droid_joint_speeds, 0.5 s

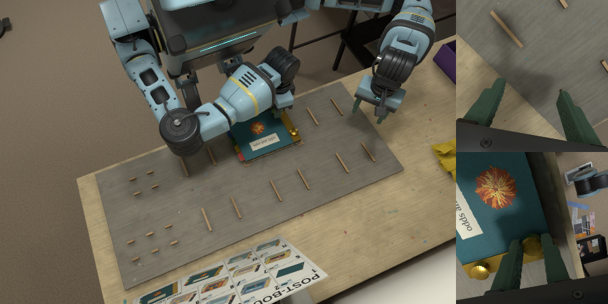R joints 121 -1 -85 108 -91 95 -155, 342 81 63, 0 0 -100, -99 10 0, 24. L joints 126 58 -83 110 -85 98 -2, 490 299 109, 0 0 -100, -81 -59 0, 64. Torso joints 320. Base. Camera 847 -250 954, -43 14 -89, 39 92 -4

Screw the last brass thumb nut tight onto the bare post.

[-0.01, -0.12, -0.02, -0.16, -0.02, -0.01, -0.03, 1.00, 0.00, 0.00, 0.00, 0.00, 0.00, 0.00, 0.00, 0.42, 0.000, 0.000, 0.000, 0.000]
